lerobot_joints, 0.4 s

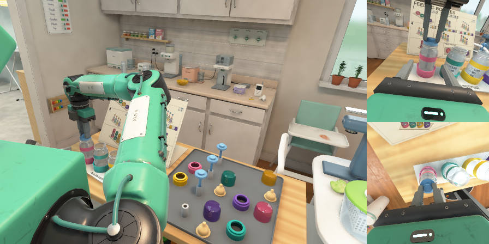R joints 107 -9 -108 63 -66 80 -89, 608 166 138, 0 -1 -100, -40 -91 1, 24. L joints 38 63 -70 131 147 42 92, 555 188 72, 91 -41 -9, -41 -91 -1, 76. Torso joints 618. Base. Camera -109 -344 585, 90 13 -42, 17 -98 6
{"right_j1.pos": 107.1, "right_j2.pos": -9.3, "right_j3.pos": -107.9, "right_j4.pos": 62.9, "right_j5.pos": -65.5, "right_j6.pos": 80.4, "right_j7.pos": -88.7, "right_grip.pos": 22, "left_j1.pos": 38.0, "left_j2.pos": 63.1, "left_j3.pos": -69.7, "left_j4.pos": 131.3, "left_j5.pos": 147.1, "left_j6.pos": 41.6, "left_j7.pos": 91.9, "left_grip.pos": 69, "t1.pos": 618.3, "forward.pos": 0.0, "left.pos": 0.0, "turn_left.pos": 0.0}

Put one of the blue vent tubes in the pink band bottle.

{"right_j1.pos": 106.9, "right_j2.pos": -9.4, "right_j3.pos": -108.0, "right_j4.pos": 62.8, "right_j5.pos": -65.6, "right_j6.pos": 80.3, "right_j7.pos": -88.7, "right_grip.pos": 36, "left_j1.pos": 38.0, "left_j2.pos": 63.1, "left_j3.pos": -69.7, "left_j4.pos": 131.3, "left_j5.pos": 147.2, "left_j6.pos": 41.5, "left_j7.pos": 91.9, "left_grip.pos": 69, "t1.pos": 618.2, "forward.pos": 0.0, "left.pos": 0.1, "turn_left.pos": 0.0}
